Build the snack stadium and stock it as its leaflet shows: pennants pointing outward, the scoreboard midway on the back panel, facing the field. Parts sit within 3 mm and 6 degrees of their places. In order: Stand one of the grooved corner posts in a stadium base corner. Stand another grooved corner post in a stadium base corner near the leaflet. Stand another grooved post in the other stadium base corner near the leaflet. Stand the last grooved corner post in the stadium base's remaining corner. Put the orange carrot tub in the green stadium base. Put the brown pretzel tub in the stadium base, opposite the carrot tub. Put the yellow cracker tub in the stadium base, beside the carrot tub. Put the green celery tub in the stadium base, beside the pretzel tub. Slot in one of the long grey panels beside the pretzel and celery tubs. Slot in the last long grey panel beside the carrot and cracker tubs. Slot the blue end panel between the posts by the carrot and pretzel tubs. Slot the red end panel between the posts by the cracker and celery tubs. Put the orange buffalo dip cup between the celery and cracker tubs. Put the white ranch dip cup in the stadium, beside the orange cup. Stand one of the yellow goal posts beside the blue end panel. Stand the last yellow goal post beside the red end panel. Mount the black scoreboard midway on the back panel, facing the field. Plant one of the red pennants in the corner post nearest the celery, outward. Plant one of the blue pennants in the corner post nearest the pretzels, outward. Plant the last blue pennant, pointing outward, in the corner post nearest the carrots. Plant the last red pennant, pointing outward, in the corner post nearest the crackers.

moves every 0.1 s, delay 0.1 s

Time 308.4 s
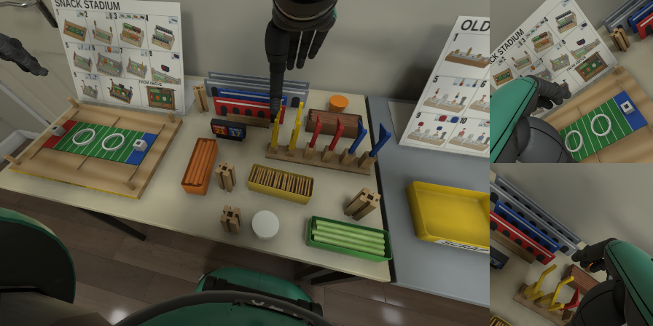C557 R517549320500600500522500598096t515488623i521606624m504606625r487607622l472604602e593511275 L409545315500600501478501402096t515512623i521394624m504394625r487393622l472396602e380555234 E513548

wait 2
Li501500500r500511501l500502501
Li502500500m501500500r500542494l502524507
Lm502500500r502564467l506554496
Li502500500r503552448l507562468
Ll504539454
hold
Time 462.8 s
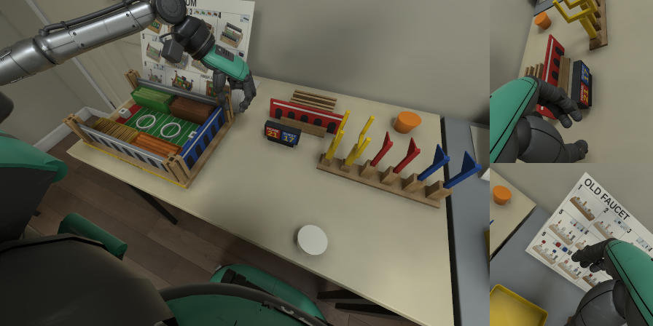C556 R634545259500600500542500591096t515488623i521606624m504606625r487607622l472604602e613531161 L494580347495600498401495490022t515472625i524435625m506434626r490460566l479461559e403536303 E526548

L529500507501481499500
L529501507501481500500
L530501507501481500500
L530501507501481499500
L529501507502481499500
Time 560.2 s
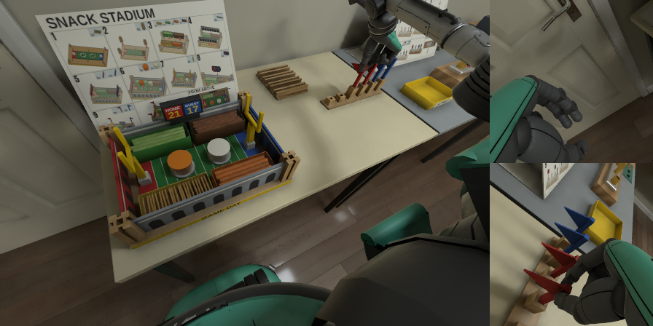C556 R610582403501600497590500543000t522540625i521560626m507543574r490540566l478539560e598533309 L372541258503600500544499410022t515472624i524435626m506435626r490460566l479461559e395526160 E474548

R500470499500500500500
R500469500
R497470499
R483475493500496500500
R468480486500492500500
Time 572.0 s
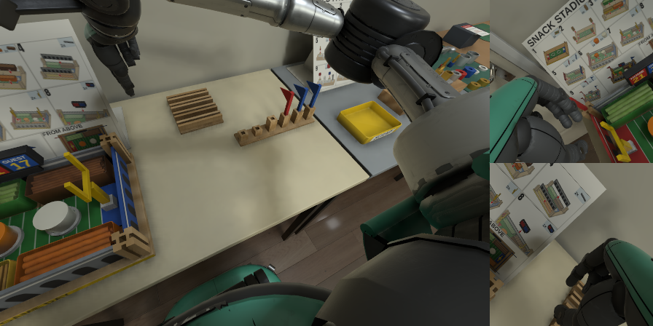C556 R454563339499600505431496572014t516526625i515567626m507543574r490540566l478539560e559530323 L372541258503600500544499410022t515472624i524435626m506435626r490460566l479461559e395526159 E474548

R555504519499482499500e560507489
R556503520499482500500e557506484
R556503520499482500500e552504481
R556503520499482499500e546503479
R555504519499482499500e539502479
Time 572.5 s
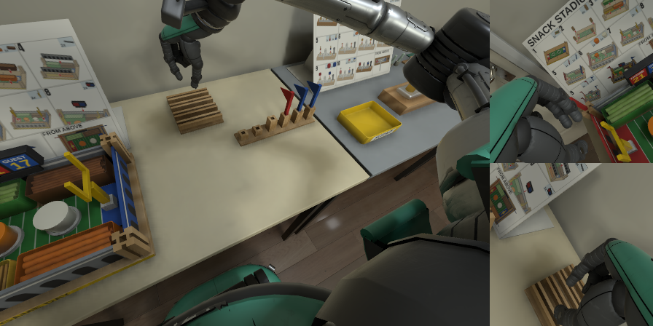C556 R483565348498600504411497546014t516526625i515567626m507543574r490540566l478539560e588533315 L372541258503600500544499410022t515472624i524435626m506435626r490460566l479461559e395526160 E474548

R554503520500482499500
R555505520500481499500
R555503520499481499500
R556504520499481499500
R555504520499482499500
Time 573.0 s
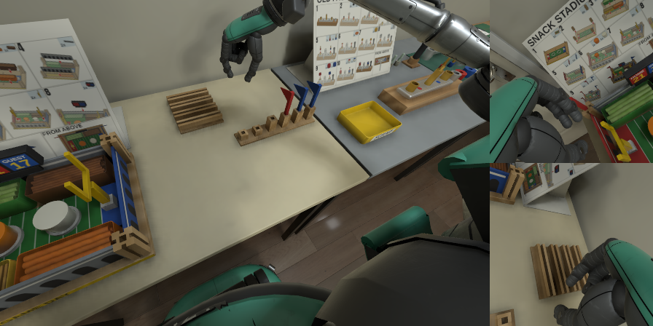C556 R508567357499600502402498519014t516526625i515567626m507543574r490540566l478539560e600533307 L372541258503600500544499410022t515472624i524435626m506435626r490460566l479461559e395526160 E474548

R555504520500482499500
R555504520500481499500
R555504520500481499500e498498502
R555505520499481498500e493499506
R554504519500482498500e490498510
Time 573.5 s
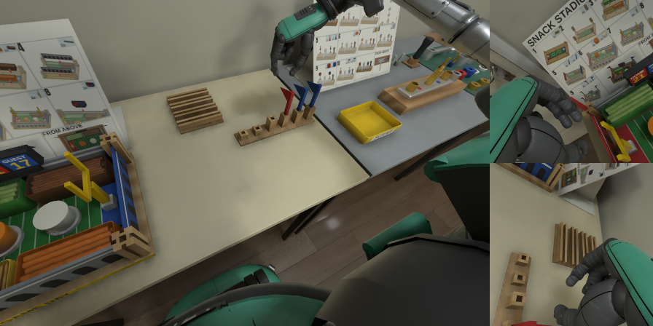C556 R539569368498600501401498483014t516526625i515567626m507543574r490540566l478539560e603534305 L372541258503600500544499410022t515472624i524435626m506435626r490460566l479461559e395526160 E474548

R553506519500482498500
R550506519500483498500
R536514513499487498500
R520519507500493498500
R507515502500497498500
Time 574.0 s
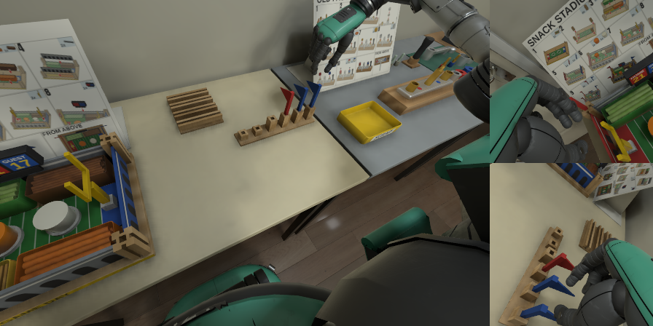C556 R562572375498600500409499459014t516526625i515567626m507543574r490540566l478539560e597534309 L372541258503600500544499410022t515472624i524435626m506435626r490460566l479461559e395526160 E474548

hold
hold
R500500500
R500502500
R500509502499500499500
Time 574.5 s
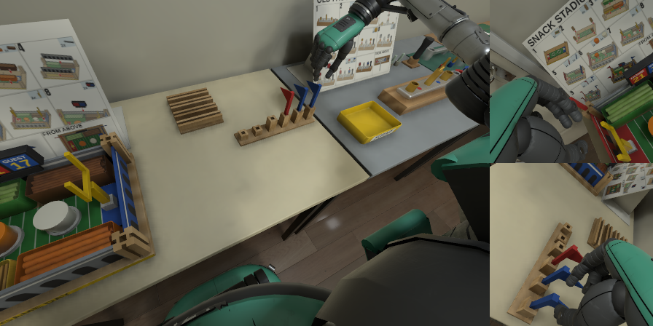C556 R564576376500600500410500456014t516526625i515567626m507543574r490540566l478539560e596535310 L372541258503600500544499410022t515472624i524435626m506435626r490460566l479461559e395526160 E474548

R500516502499499498500
R500520502
R501519501
R501512500
R500505500
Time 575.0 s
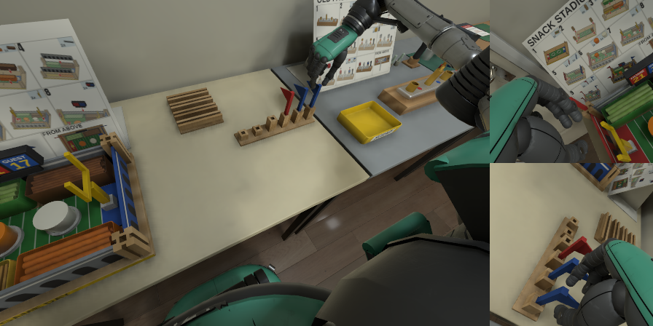C556 R564584377502600499411501455014t516526625i515567626m507543574r490540566l478539560e595537311 L372541258503600500544499410022t515472624i524435626m506435626r490460566l479461559e395526160 E474548

hold
hold
Rt504506500i502496500
Rt503504501i502497500
Rt503505501i502497500
Rt502506500i502497500
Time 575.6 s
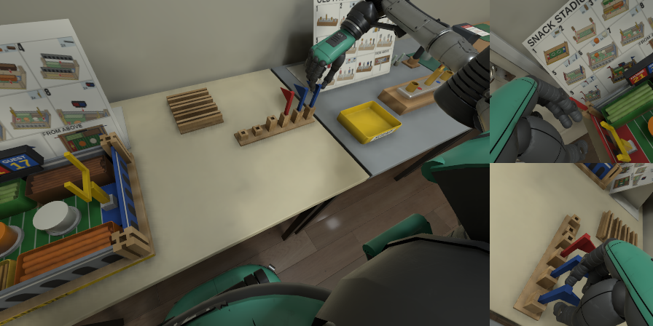C556 R564585377502600499411501455009t518530625i517564626m507543574r490540566l478539560e595538311 L372541258503600500544499410022t515472624i524435626m506435626r490460566l479461559e395526160 E474548

Rt502508499i502496500
Rt501507499
Ri501496499
Ri501495499
Rt500502500
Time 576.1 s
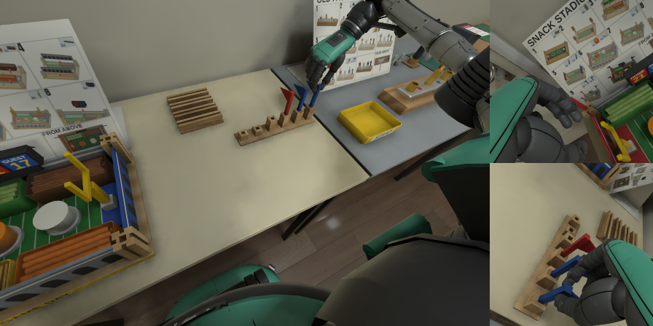C556 R564585377502600499411501455000t520538625i519560625m507543574r490540566l478539560e595538311 L372541258503600500544499410022t515472624i524435626m506435626r490460566l479461559e395526160 E474548

Rt500504499
Rt501506499i501495499
Rt502508498i501494498
R500498500t502509497
R500489499t502507498
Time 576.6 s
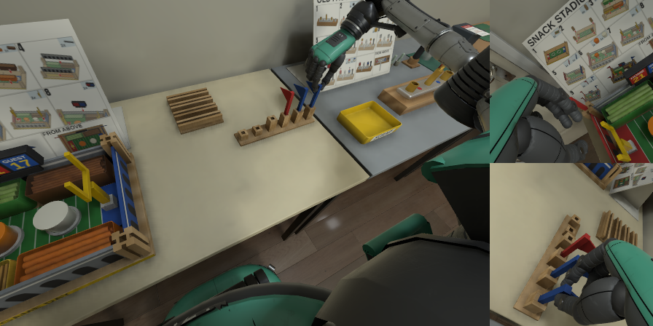C556 R564585377502600499411501455000t521538625i521559626m507543574r490540566l478539560e595537311 L372541258503600500544499410022t515472624i524435626m506435626r490460566l479461559e395526160 E474548

R500478500
R500471500
R500469500
R500469500
R500469500e497487502
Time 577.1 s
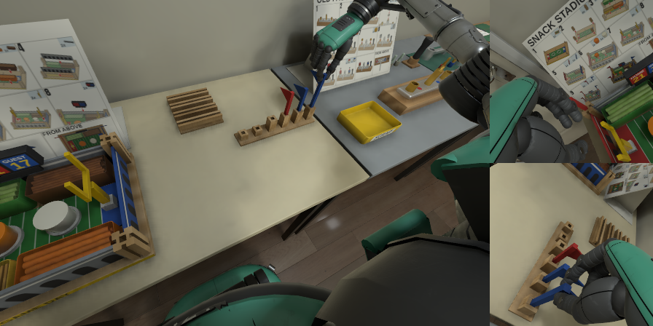C556 R564573377502600500411501455000t522539625i522559626m507543574r490540566l478539560e594534312 L372541258503600500544499410022t515472624i524435626m506435626r490460566l479461559e395526160 E474548

R500469499
R500469499
R499470500
R499469500
R498468499500501500500
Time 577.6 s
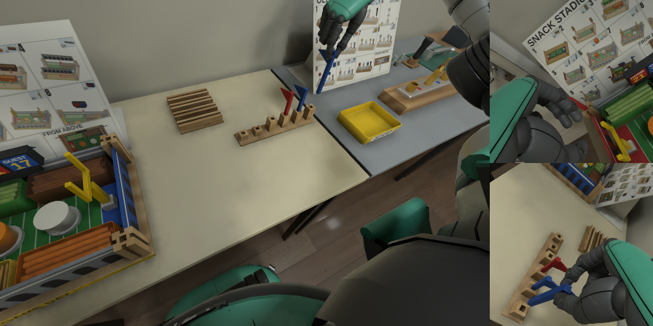C556 R564557377502600499410501455000t522539625i522559626m507543574r490540566l478539560e591528313 L372542258503600500544499410022t515472624i524435626m506435626r490460566l479461559e395526160 E474548

R495468497500502500500e497485501
R483471493500506499500e503487498
R470476487500510499500
R458487482500514500500
R451498479500517501500
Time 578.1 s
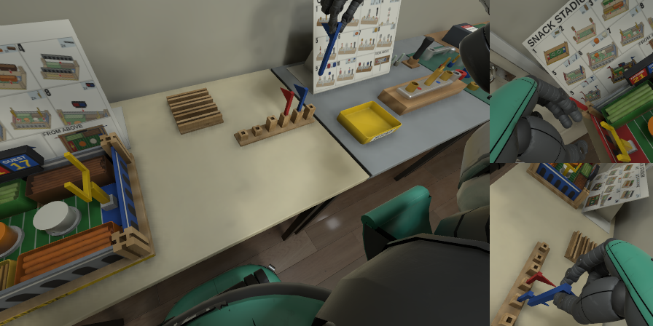C556 R555543373503600500406502465000t522539625i522559626m507543574r490540566l478539560e594524311 L372542258503600500544499410022t515472624i524435626m506435626r490460566l479461559e395526160 E474548

R448503477500519501500
R447504477500519501500
R446504477500519501500e509501493
R446504477500518501500
R447504476500519501500
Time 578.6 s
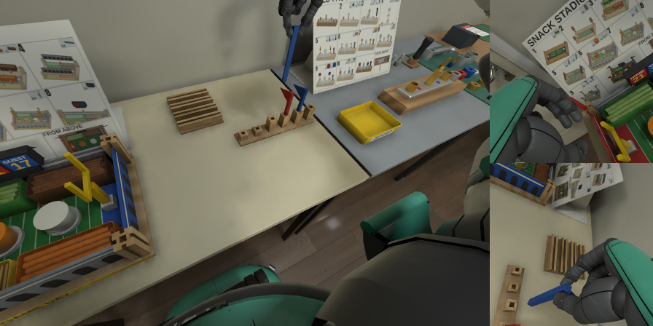C556 R528545362503600499400503497000t522539625i522559626m507543574r490540566l478539560e599526308 L372541258503600500544499410022t515472624i524435626m506435626r490460566l479461559e395526160 E474548

R447504477500519501500
R446504477500519501500
R446505477501518501500
R446504477501518501500e481492512
R447504477501518501500e476492514
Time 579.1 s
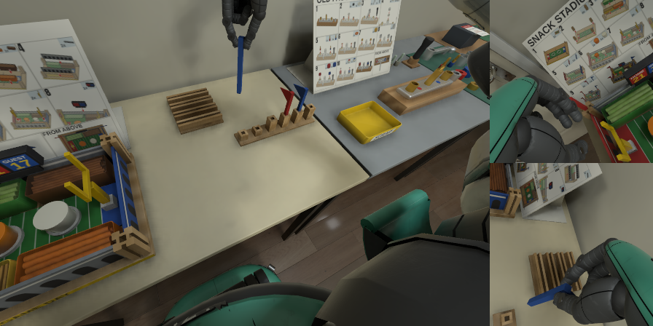C556 R504547352503600499403503526000t522539625i522559626m507543574r490540566l478539560e595526311 L372541258503600500544499410022t515472624i524435626m506435626r490460566l479461559e395526160 E474548

R447504477500519501500e469491516
R446505477500519500500
R446504478501519500500
R447504477501518500500
R447504477500518500500
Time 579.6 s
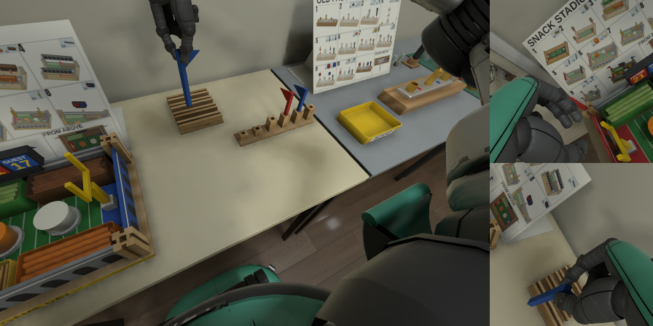C556 R476549341502600499417502556000t522539625i522559626m507543574r490540566l478539560e577521319 L372542258503600500544499410022t515472624i524435626m506435626r490460566l479461559e395526160 E474548

R447504477500519500500e442487507
R447504478501519501500e440484501
R448504478501519500500
R448503478501518500500
R451507478501517500500
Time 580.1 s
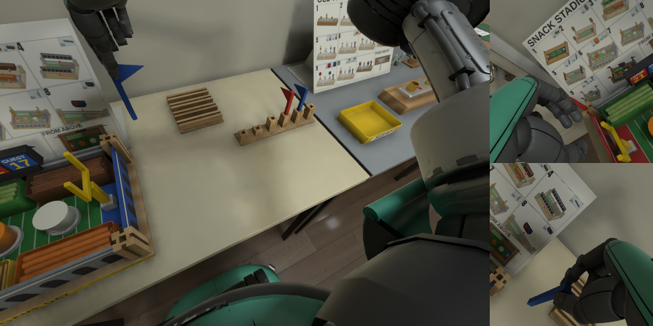C556 R446551328502600499442502582000t522539625i522559626m507543574r490540566l478539560e540514320 L372541258503600500544499410022t515472624i524435626m506435626r490460566l479461559e395526160 E474548

R465512484501512501500
R481517491500507501500
R494514498
R499505500500501500500
hold
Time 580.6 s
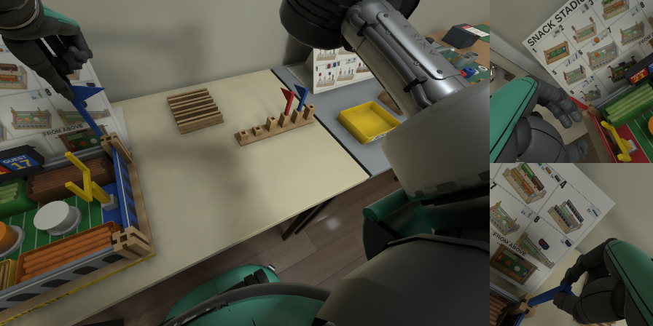C556 R434557323502600499455502589000t522539625i522559626m507543574r490540566l478539560e528515317 L372542258503600500544499410022t515472624i524435626m506435626r490460566l479461559e395526160 E474548

hold
R502503502501500500500
R503506504
R503508504501500499500
R502507502e501498500
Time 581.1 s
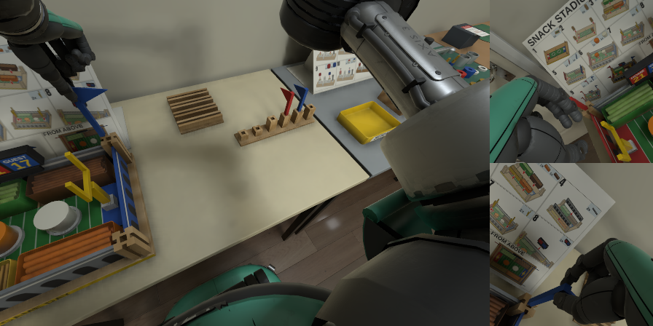C556 R434558324502600500456501590000t522539625i522559626m507543574r490540566l478539560e528516317 L372542258503600500544499410022t515472624i524435626m506435626r490460566l479461559e395526160 E474548

R500505500e502498500
R500501499
hold
hold
hold
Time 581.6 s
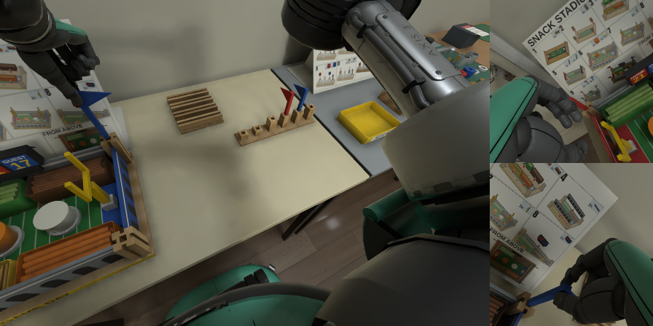C556 R435560324503600501456501590000t522539625i522559626m507543574r490540566l478539560e528515317 L372541258503600500544499410022t515472624i524435626m506435626r490460566l479461559e395526160 E474548

hold
hold
hold
R501500500
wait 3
R500502500
R500504500
R500506500
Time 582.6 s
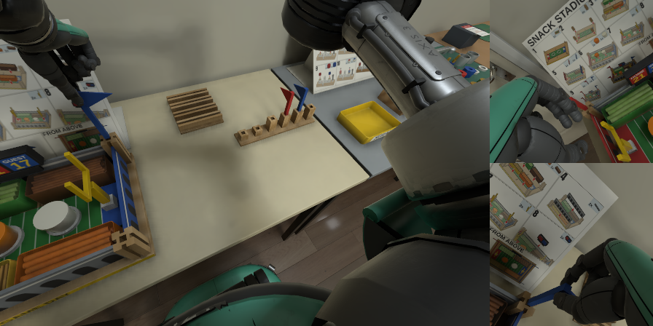C556 R435561324503600501456501590000t522539625i522559626m507543574r490540566l478539560e528516317 L372541258503600500544499410022t515472624i524435626m506435626r490460566l479461559e395526160 E474548

R500507500
hold
hold
hold
R500509500
R500518500
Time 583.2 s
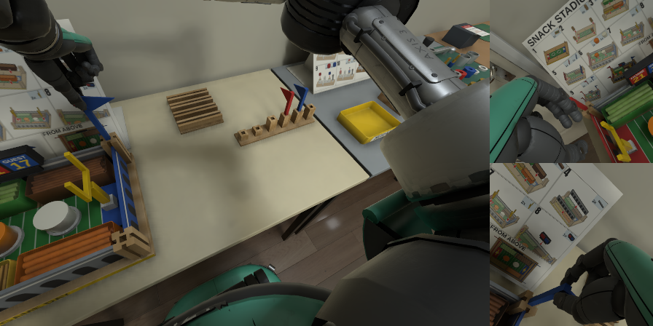C556 R435563324503600501456500590000t522539625i522559626m507543574r490540566l478539560e528517318 L372541258503600500544499410022t515472624i524435626m506435626r490460566l479461559e395526160 E474548

R500523500
R500520500
R501513500
R501505499
hold
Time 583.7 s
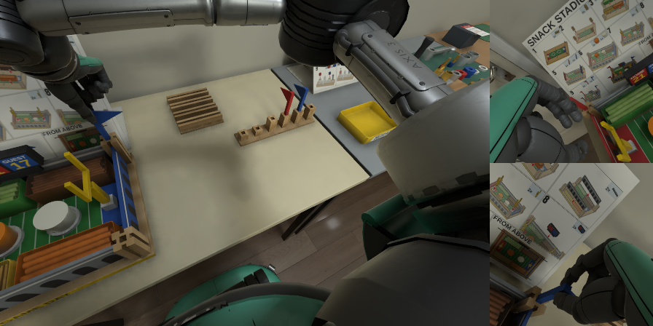C556 R435572324503600501456501590000t522539625i522559626m507543574r490540566l478539560e528521318 L372541258503600500544499410022t515472624i524435626m506435626r490460566l479461559e395526160 E474548

hold
R500500500t498500500i499495499
Rt499500500i500498500
Rt501500500i500501500
Rt501500500i501502500
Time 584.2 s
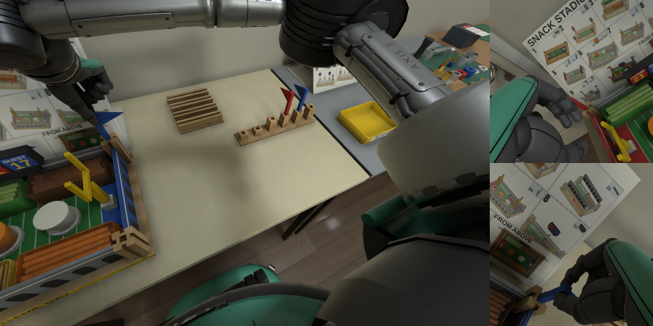C556 R435572324503600501456500590000t521537625i521559626m507543574r490540566l478539560e528521318 L372541258503600500544499410022t515472624i524435626m506435626r490460566l479461559e395526160 E474548

R500499500t501499500i501503500
R500496500t500498500i500503500
R500485500t499493500i499506500
R502475501500499500500t496489499i497508500e503486499
R511469504500495500500t495491499i496505500
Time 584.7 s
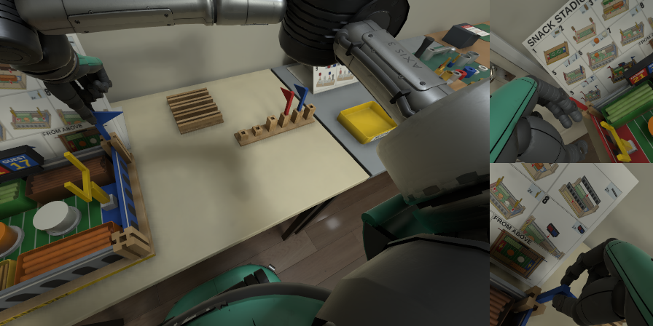C556 R435568324503600501455500590006t521533625i522565626m507543574r490540566l478539560e529519318 L372541258503600500544499410022t515472624i524435626m506435626r490460566l479461559e395526160 E474548

R523471509500491500500t495495499i495501499
R539483516499486501500i496499500
R550497520499482500500t498500500
R555504522499480500500e570511507
R555505522500479500500t499500500e570511500
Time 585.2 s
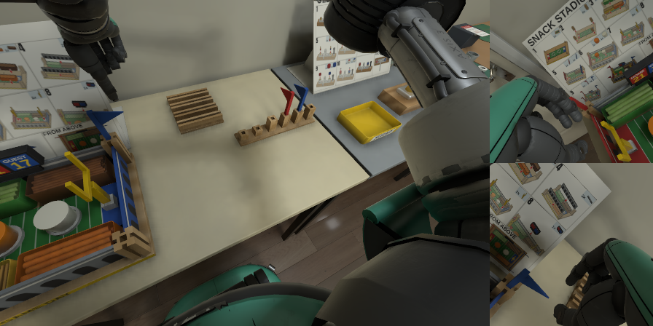C556 R449560330502600501440501580014t516526624i516568626m507543574r490540566l478539560e547518322 L372541258503600500544499410022t515472624i524435626m506435626r490460566l479461559e395526160 E474548

R555505522500479500500e569511493
R555506521499480500500
R554504522499480500500
R555506522499479500500
R555505522499479500500
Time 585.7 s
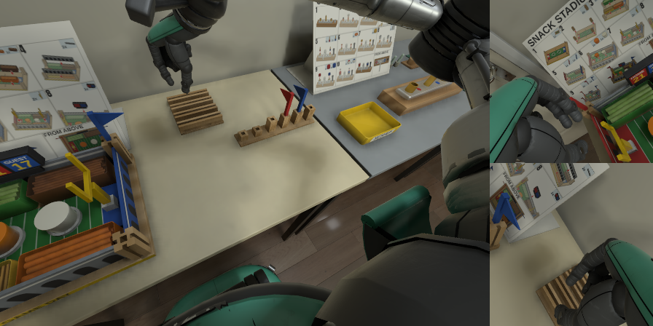C556 R477563341502600501415501553014t515526624i516568626m507543574r490540566l478539560e580525319 L372542258503600500544499410022t515472624i524435626m506435626r490460566l479461559e395526160 E474548

R555505522500480500500
R554505522500480500500
R554505523500479499500
R554506523499479499500
R555506522499479499500
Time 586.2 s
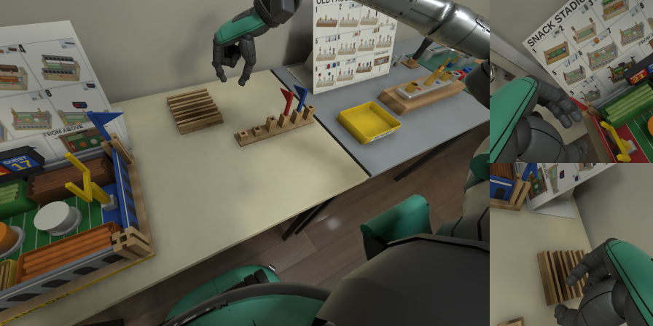C556 R507566353501600501401501516014t515526624i516568626m507543574r490540566l478539560e601530307 L372542258503600500544499410022t515472624i524435626m506435626r490460566l479461559e395526160 E474548

R555505522500479500500e509499493
R555505522500479500500
R554505523500479500500
R554506522500479499500
R554507522500479499500
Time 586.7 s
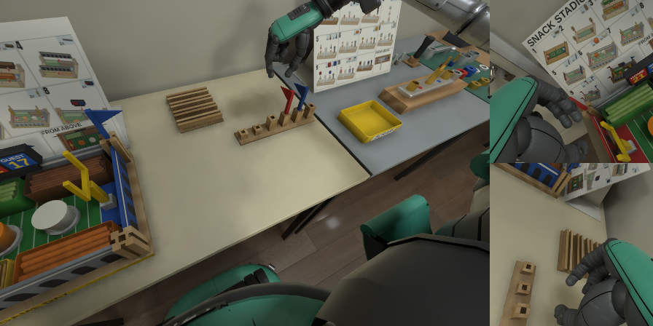C556 R536568364500600500402500479014t515526624i516568626m507543574r490540566l478539560e604530304 L372541258503600500544499410022t515472624i524435626m506435626r490460566l479461559e395526160 E474548

R551508520500480499500
R536515515500486498500
R519520508500492498500
R507516503
hold
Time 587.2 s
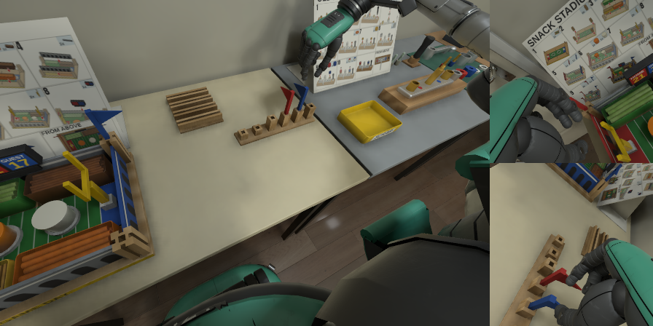C556 R554574371500600500410500457014t515526624i516568626m507543574r490540566l478539560e600532307 L372541258503600500544499410022t515472624i524435626m506435626r490460566l479461559e395526160 E474548

hold
hold
R497503501499500500500
R496507502
R496512502
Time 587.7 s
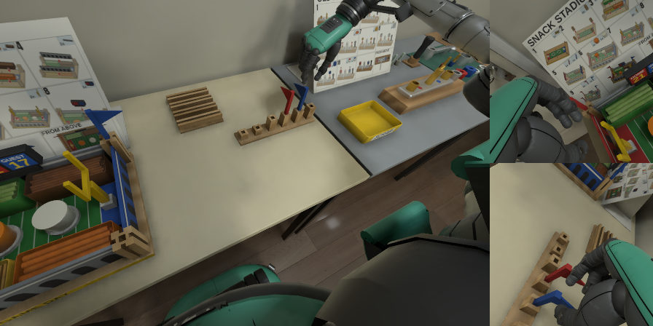C556 R554576371501600499410500456014t515526624i516568626m507543574r490540566l478539560e599533308 L372541258503600500544499410022t515472624i524435626m506435626r490460566l479461559e395526160 E474548

R498515501e498500502
R500517500
R501515500500500500500
R500511499
hold
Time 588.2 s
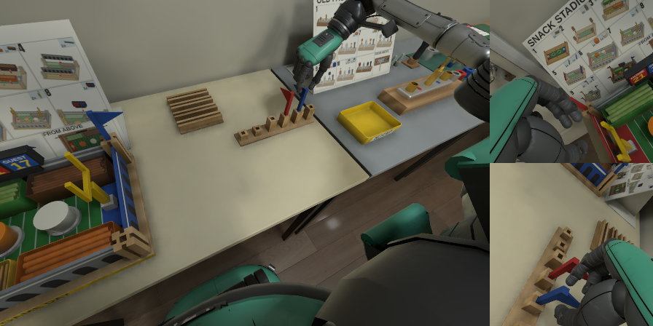C556 R553584372501600499410500456014t515526624i516568626m507543574r490540566l478539560e598534309 L372541258503600500544499410022t515472624i524435626m506435626r490460566l479461559e395526160 E474548

hold
hold
Rt505505500i502495499
Rt504504501i502496500
Rt503504501
